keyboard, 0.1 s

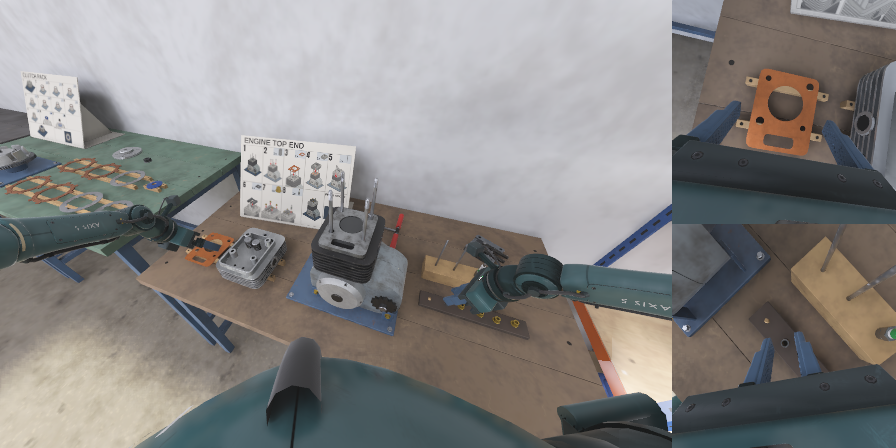R 300 524 294, -27 91 32, 76 0 65, 29. L -425 521 477, 16 87 47, 94 1 -35, 110. Base. Head -7 43. Camera 581, 0 68 73, 100 0 0

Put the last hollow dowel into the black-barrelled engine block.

R> f5
